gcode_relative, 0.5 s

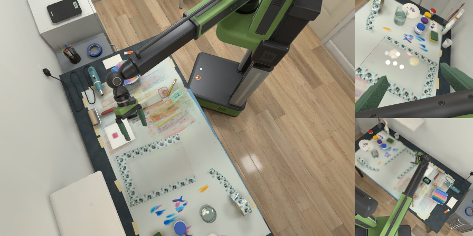R 356 835 318, -45 56 -69, 28 83 49, 110. Camera 104 992 1278, 9 -28 -96, -95 -31 0

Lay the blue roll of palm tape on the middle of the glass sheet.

G91 G1 X-109.0 Y49.9 Z26.7 A1.0 B9.6 C0.7 S110.0
